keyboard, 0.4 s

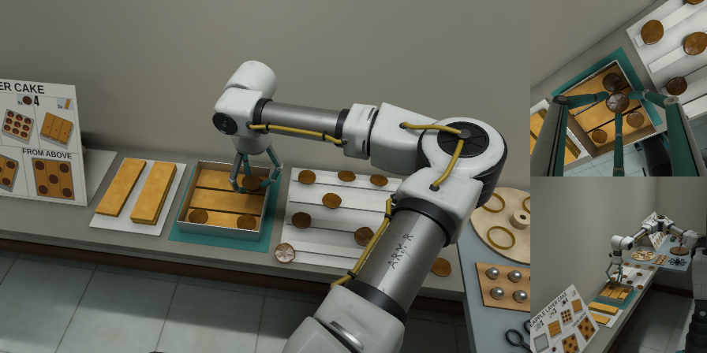R -46 735 597, -4 100 6, 34 7 -94, 42, tips 0 -28 199, 23 13 199, -23 14 199. Base. Camera 1610, -1 77 64, 100 2 0

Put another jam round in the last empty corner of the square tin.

> a78 f4 w37 i2 q12 x15
